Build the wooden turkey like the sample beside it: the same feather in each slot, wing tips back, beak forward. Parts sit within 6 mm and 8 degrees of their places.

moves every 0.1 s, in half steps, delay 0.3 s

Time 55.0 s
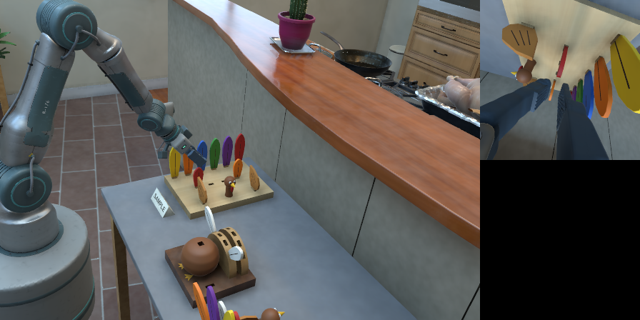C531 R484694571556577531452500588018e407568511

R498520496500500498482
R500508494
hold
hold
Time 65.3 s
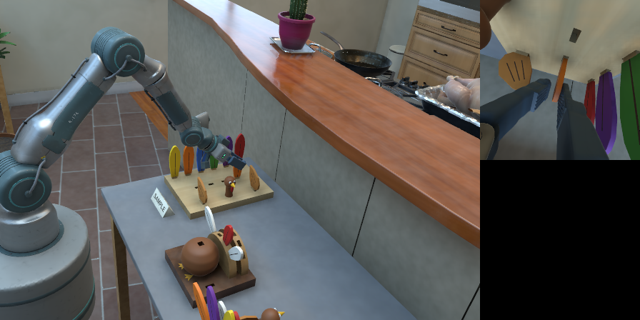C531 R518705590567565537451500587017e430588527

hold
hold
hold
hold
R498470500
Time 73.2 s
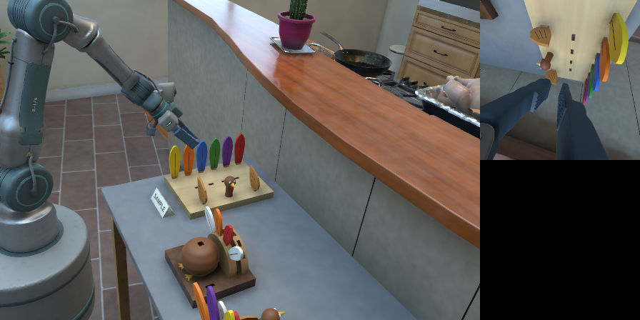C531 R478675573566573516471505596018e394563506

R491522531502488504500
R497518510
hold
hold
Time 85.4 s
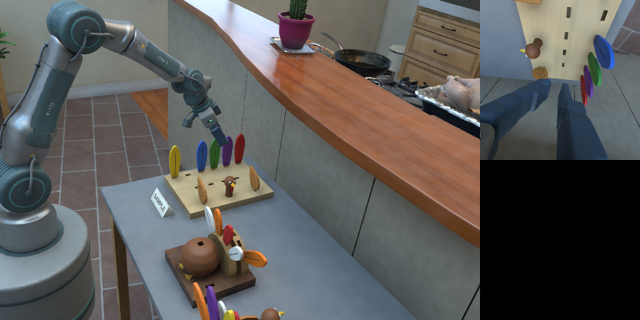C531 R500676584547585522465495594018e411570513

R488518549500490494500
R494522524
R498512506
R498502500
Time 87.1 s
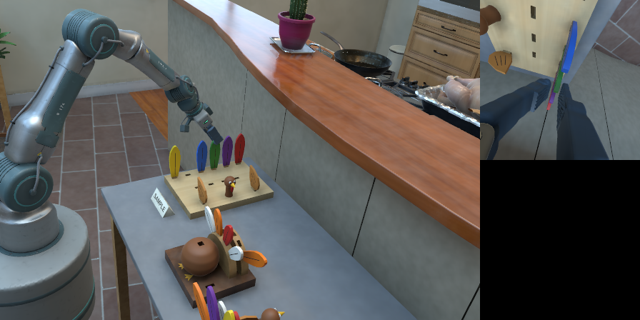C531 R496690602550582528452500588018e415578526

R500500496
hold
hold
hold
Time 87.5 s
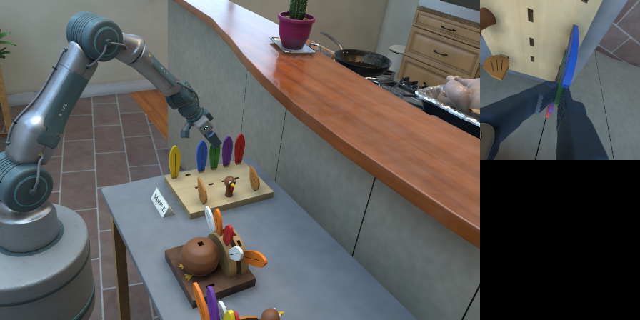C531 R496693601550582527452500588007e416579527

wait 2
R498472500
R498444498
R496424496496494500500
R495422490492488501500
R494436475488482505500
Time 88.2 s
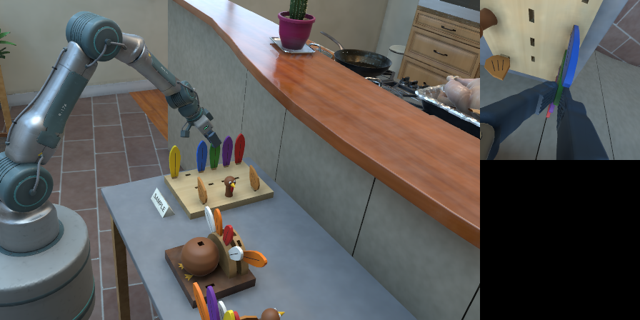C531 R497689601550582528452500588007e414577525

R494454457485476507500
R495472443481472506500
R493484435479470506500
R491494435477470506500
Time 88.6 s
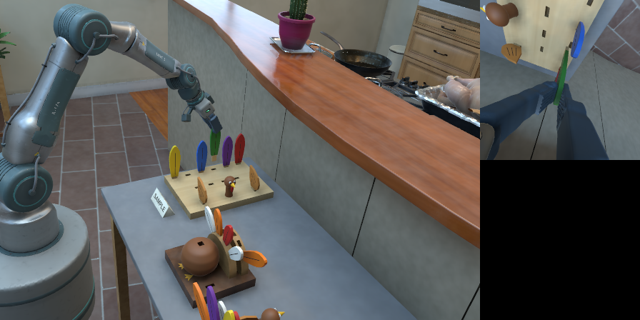C531 R496675598545585527443505582007e411572518

R491498435477468506500
R491500437477468506500
R493498437479468506500
R493500439477470506500
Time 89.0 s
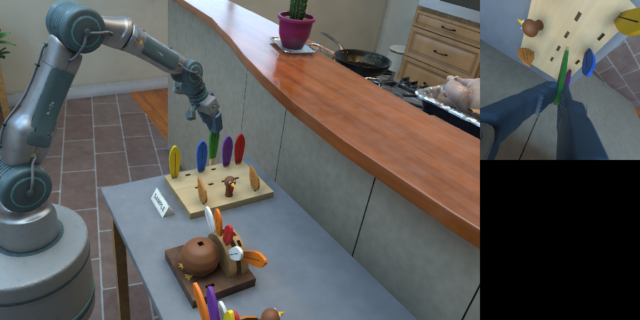C531 R495673584536591523426513566007e410569511

R493500441477470506500
R493500441477468506500
R493500441477468506500
R493500441477470506500
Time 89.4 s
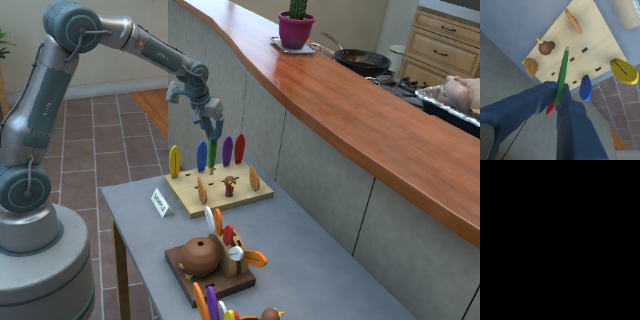C531 R494673573528595517413517547007e410568508

R493498441477470506500
R495498439477470506500
R495500439479470506500
R493500439477468506500
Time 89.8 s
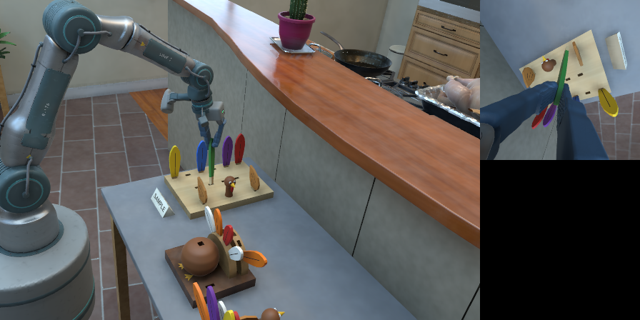C531 R493674559519598506403518518007e411567504

R493500437477468506500
R493500437477470506500
R493502435477470506500
R494508433478470504500
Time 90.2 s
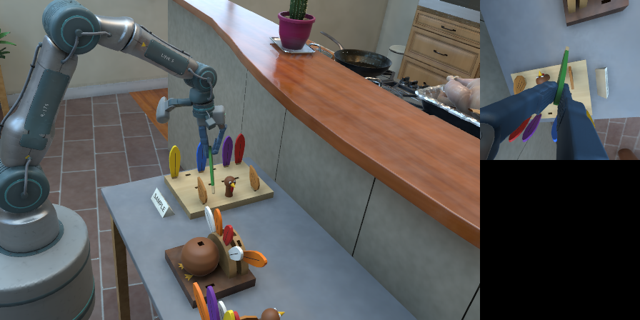C531 R492674547515599496401515495007e411567503

R496516433480470504500
R497526442482472504500
R500536452484478505500
R503534468488486503500
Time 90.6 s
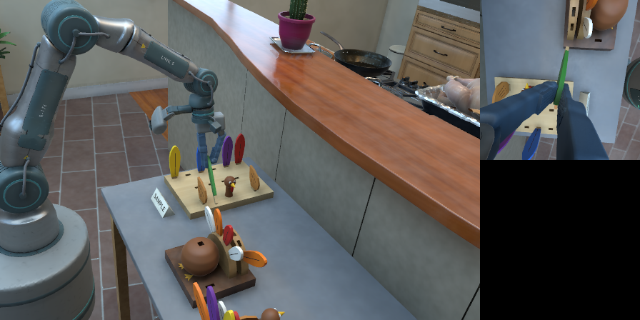C531 R491676531513598483406507468007e411566500

R504524480492492501500
R501510490
hold
hold
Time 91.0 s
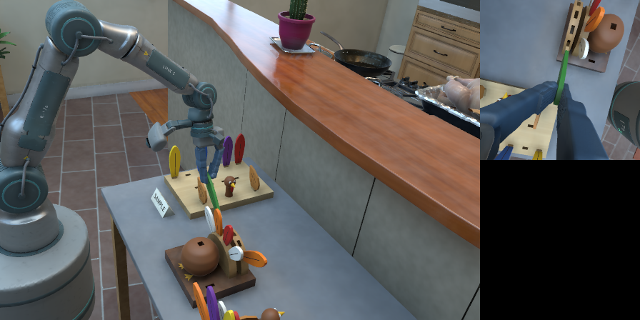C531 R492683523513596475411500454007e414568501

hold
R501504488500498500500
R504510478500498502500
R506512478
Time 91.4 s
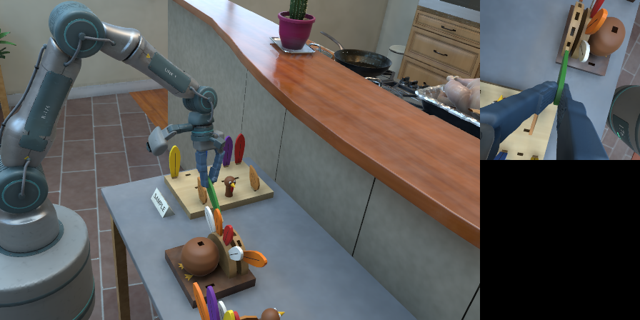C531 R492684522513596474412499453007e414568501

R505510484
R505510484
R507512483
R507512483
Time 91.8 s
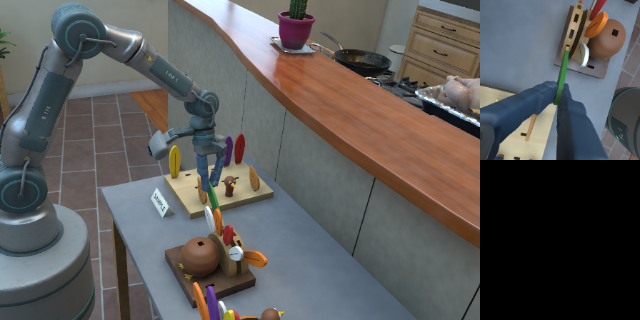C531 R493686519512596474412498452007e416569500

R505510484
hold
hold
R500498498500500500511
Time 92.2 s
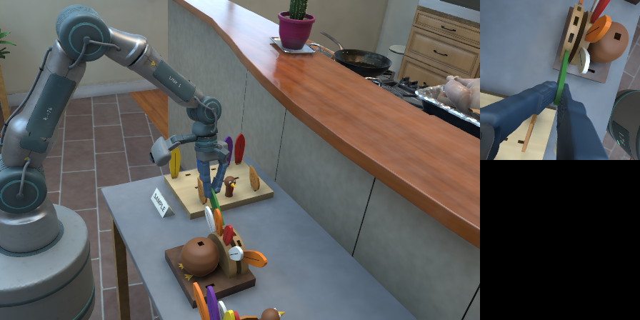C531 R495689515512596474412498452007e418570500

hold
R498498498
hold
R496492500
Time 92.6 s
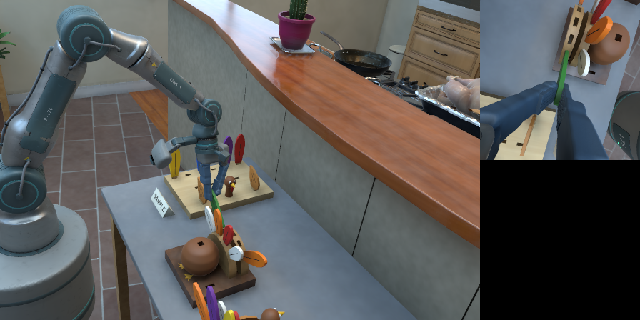C531 R495690514512596474412498452008e419570500

R494472500
R494448501
R495428512
R498430526502500500500
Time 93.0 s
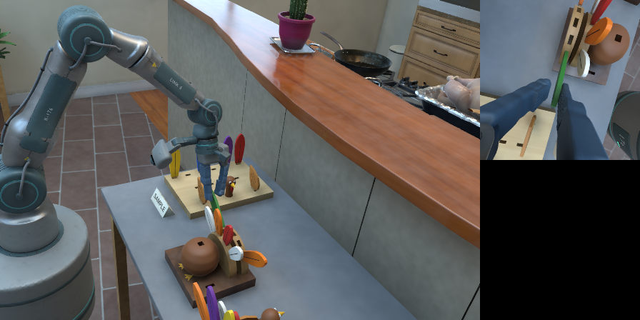C531 R495690514512596474412498452018e419570499

R506464553510500505500
R514504575517500509500
R515524580525500514500
R512522571533500517500
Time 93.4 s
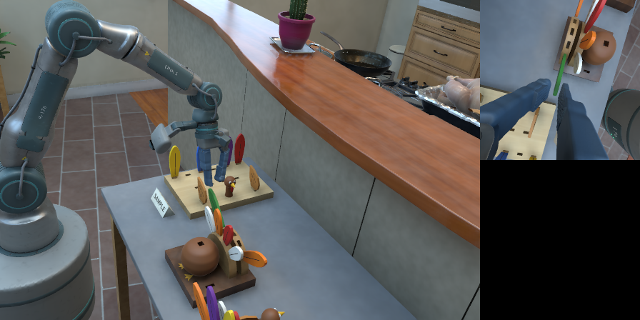C531 R495677517513596475412499452018e413567498

R509516563535500517500
R509516561535500517500
R507516561537500517500
R509514559537500517500
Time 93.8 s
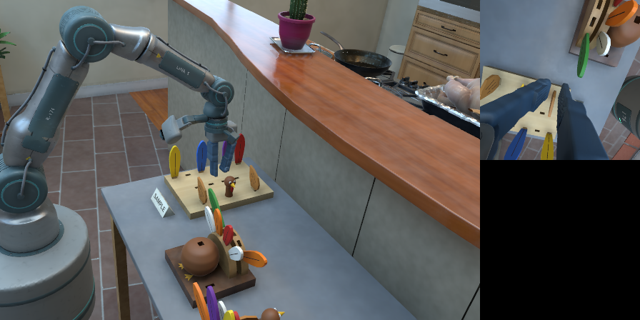C531 R498680534501600494412498452018e422572502

R509512557535500517500
R511512555535500517500
R516508551535500517500
R522506550535500517500
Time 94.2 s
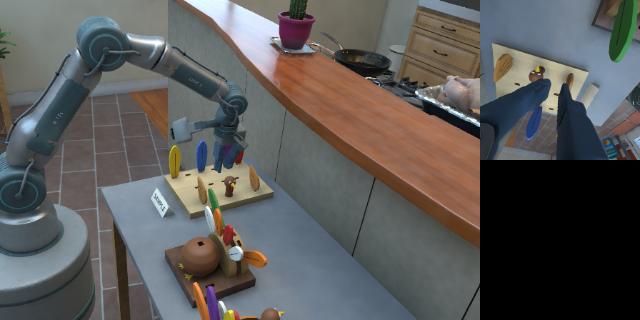C531 R501684548488597519412499452018e431578503

R528502549537502517500
R532500547537502517500
R537498543535500517500
R539500543535500517500
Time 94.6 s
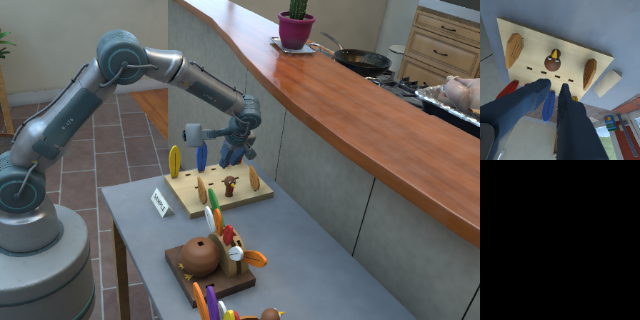C531 R505686559476587542413499451018e442587503

R544500546535500517500
R548500548533502517500
R547504544523502512500
R539510537514500505500
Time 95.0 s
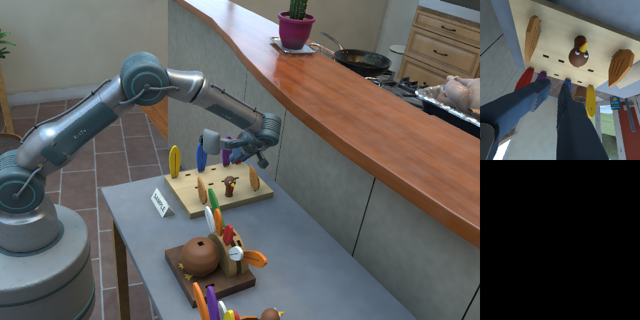C531 R514686569465570562413500451018e456601504

R526514528
R515516517502502500500
R503508508
R498502502
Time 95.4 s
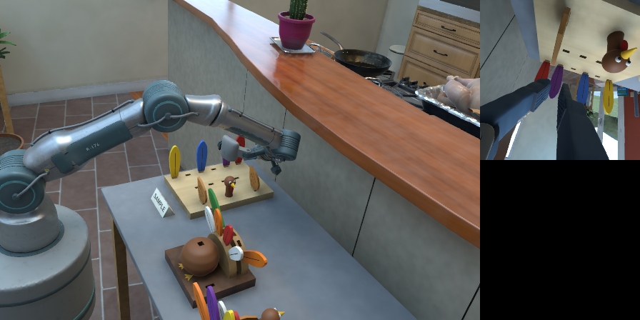C531 R523688577460558571413500451018e463615506

hold
hold
R498522502498500498500
R498546504496502498500
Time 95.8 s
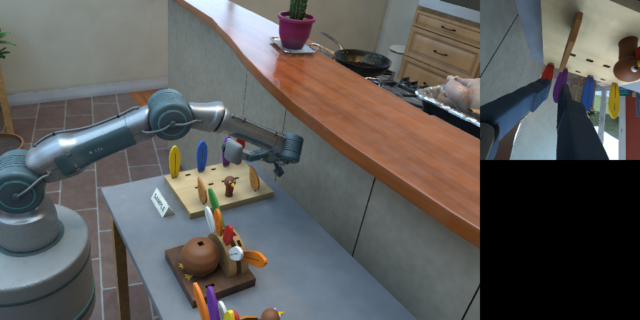C531 R525691580461558572412500452018e465619507

R498552504496502500500
R498540498
R500530498
R500518500500500498482
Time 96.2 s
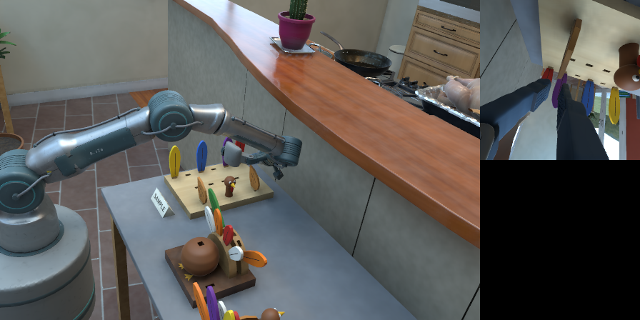C531 R525697580462559571412500452018e466622508

R500508500
R502500500
hold
R498496500
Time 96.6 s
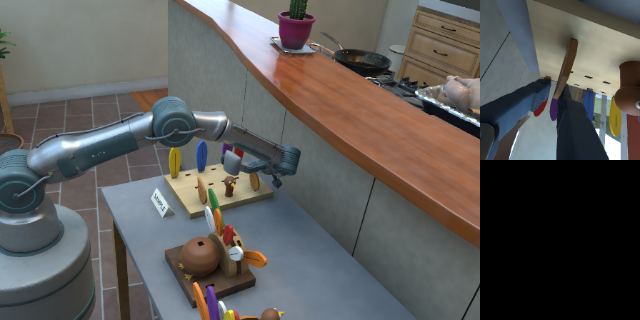C531 R525703580462559571412500452018e467625508

hold
hold
hold
hold
R498470500
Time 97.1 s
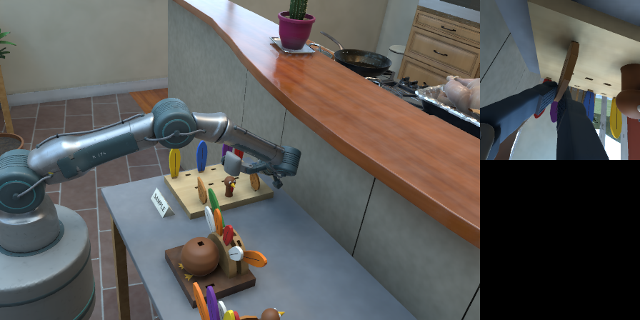C531 R526704581462560571412500453007e467626508

R496444498
R495420488500504500500
R492416471500510500500
R489428445500516500500
R482450422500520500500
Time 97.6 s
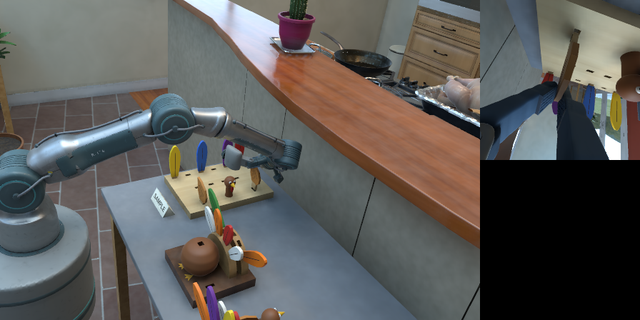C531 R526696580462560571412500453007e466623508

R482458406502524500500
R482458402500528500500
R482458400500530500500
R482458400500530500500
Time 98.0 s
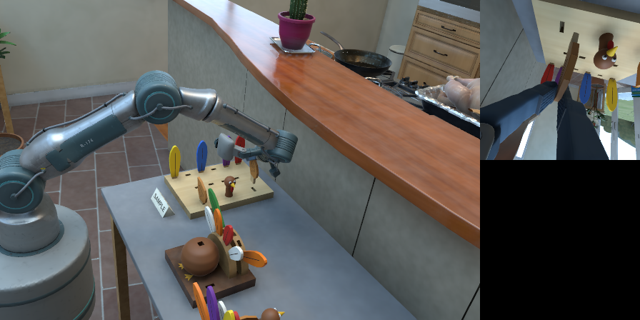C531 R523682565474559577405500468007e456600497

R482458400500530500500
R482458400500532500500
R482458400500534502500
R484456400500534502500
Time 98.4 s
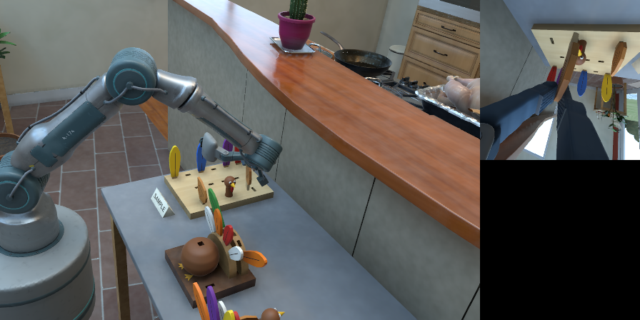C531 R520673543493558581400501491007e444584485

R484458398500534500500
R482458398500534500500
R482458398500534500500
R484458398500536500500
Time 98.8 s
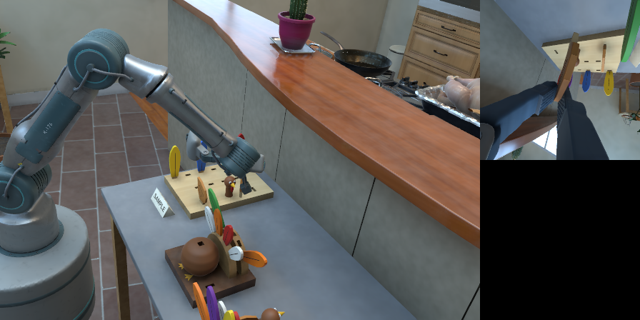C531 R517666524511558581401500514007e433576477

R482458398500536500500
R483460396500536500500
R483470394500534500500
R483484392500534500500
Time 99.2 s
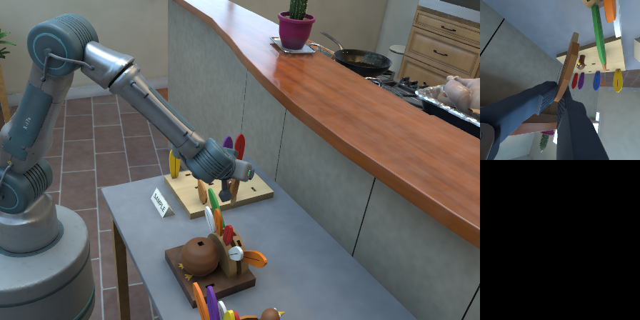C531 R513656499535557574410500543007e414566470

R484516400500534500500
R485548412500534500500
R492578431500532500500
R494594447500530500500
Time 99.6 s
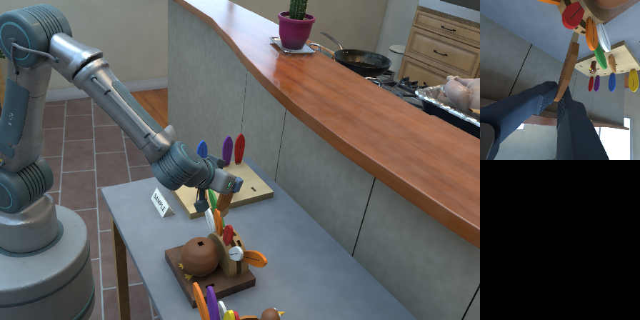C531 R510654477553557563423500564007e404563467

R495602463500530500500
R496604472500528502500
R496596478500524502500
R497582484500518500500
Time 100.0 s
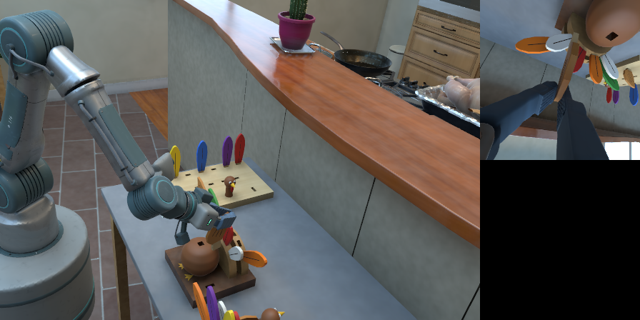C531 R509670465565556552438499578007e407565463

R497558492500512500500
R498538496
R498516498
hold
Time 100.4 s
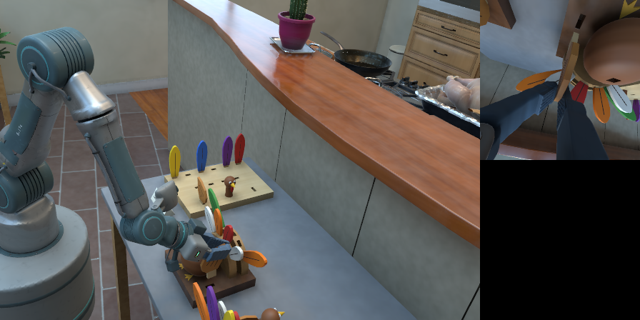C531 R508691461572557540452499588007e420572456

hold
hold
R501506508496500504500
R503516514493500507500
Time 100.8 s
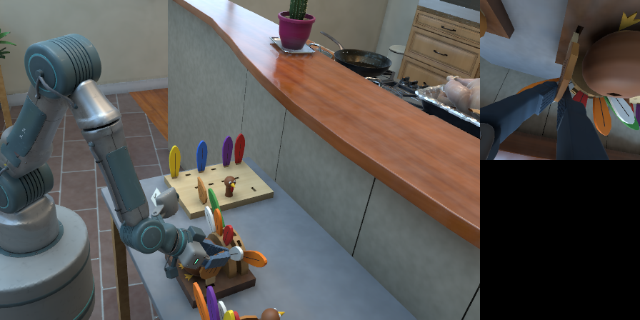C531 R508694461572557540452499588007e422573455

R503516510
R500510504
R498510500
R498514500
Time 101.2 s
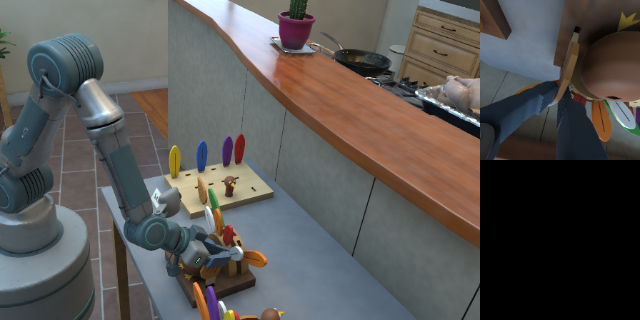C531 R509696463570560538452500588007e423573457

R498520500
R498522500
R498522500
R498518498
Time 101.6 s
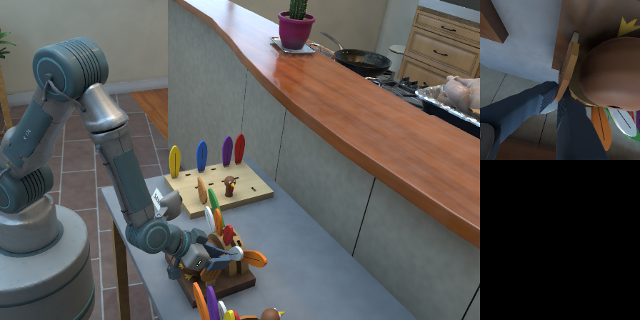C531 R509700463570560538452500588007e426575455

R498510500
hold
hold
R498482500
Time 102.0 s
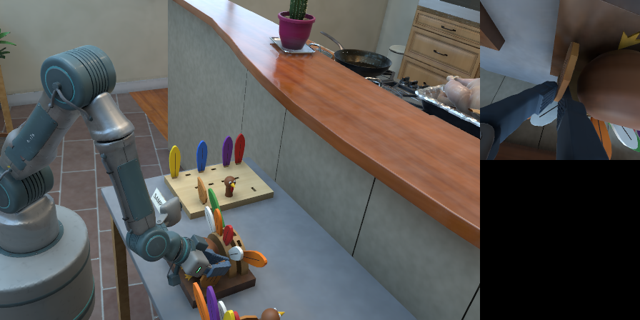C531 R509704463570560538452500588007e430578454

R498464500
R496454500498500504500
R494458498496498506500
R494472498495498508500
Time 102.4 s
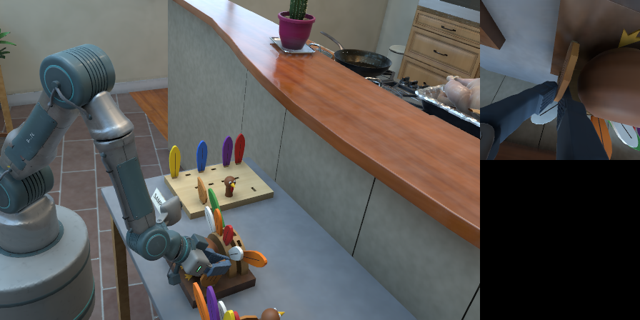C531 R509701463570560538452500588007e427576455

R496486498498498506500
R498494500
hold
R498496500498500500500
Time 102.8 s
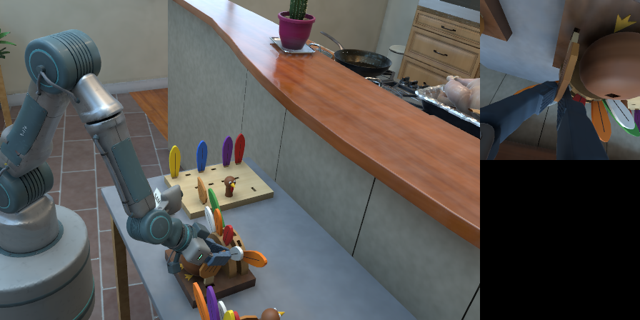C531 R508695462567564537452500587007e421572458

hold
R498498500500500500500
hold
R500504502504500496500
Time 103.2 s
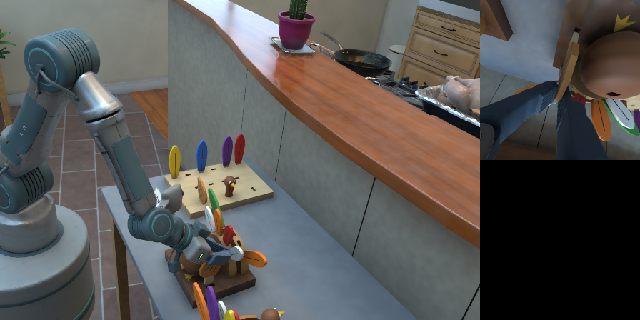C531 R508695462566565537451500587007e421571459

R500508504509502493500
R500510500507502493500
R498508500
R498510500
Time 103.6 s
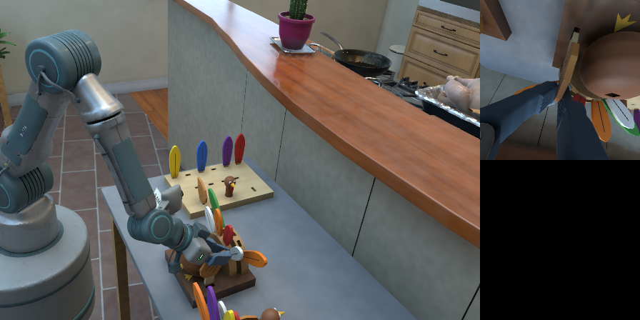C531 R509696463568562539452499587007e423572457

R498516502
R498520500
R496524500
R496522500
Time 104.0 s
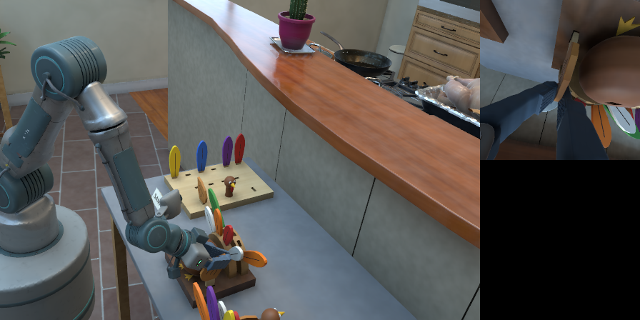C531 R509699463569561539452499588007e426575456

R498518500
R498510500500500502500
hold
hold
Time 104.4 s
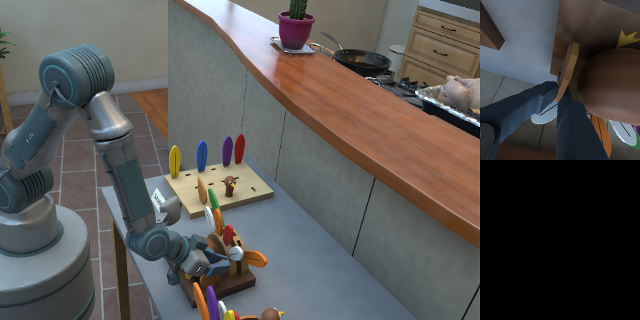C531 R509704463569561539452499588007e429578454

R496480500
R498458502
R496452502496498506500
R496464500493498509500
